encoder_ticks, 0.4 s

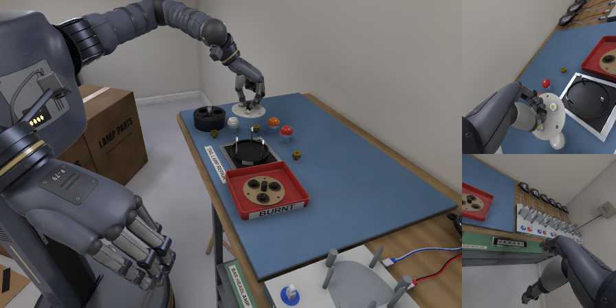R joints 69 70 -45 136 70 -95 58, 430 -262 208, 0 0 -100, 100 0 0, 96, tips 15 -12 123, 21 106 124, 4 106 125, -13 107 122, -28 104 102. L joints 113 72 -113 119 64 -65 60, 518 324 137, 0 0 -100, -99 -10 0, 6, tips 15 -36 124, 24 -56 125, 5 -59 125, -10 -41 57, -22 -41 52. Torso joints 692. Base. Camera 595 -430 497, -14 79 -59, 98 18 1
2834,2842,1536,3598,2846,970,2710,96,15,-12,123,21,106,124,4,106,125,-13,107,122,-28,104,102,3335,2872,766,3407,2780,1313,2725,6,15,-36,124,24,-56,125,5,-59,125,-10,-41,57,-22,-41,52,692,0,0,2048

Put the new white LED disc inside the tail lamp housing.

2836,2841,1537,3598,2849,968,2710,96,15,-12,123,21,106,124,4,106,125,-13,107,122,-28,104,102,3314,2671,775,3398,2752,1239,2960,0,16,-52,118,22,-48,122,5,-50,121,-10,-42,56,-21,-42,51,691,0,0,2048
